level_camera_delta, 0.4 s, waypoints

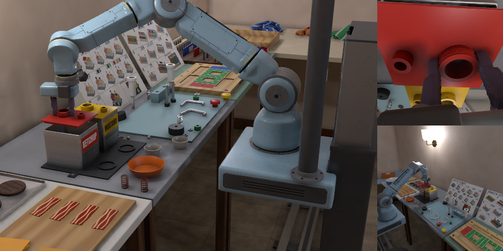R -357 531 1408, -1 100 1, -100 -1 9, 39. Base. Camera 688, 0 38 93, 100 1 0

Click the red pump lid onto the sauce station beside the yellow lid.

R501507501500500500461 B500500500
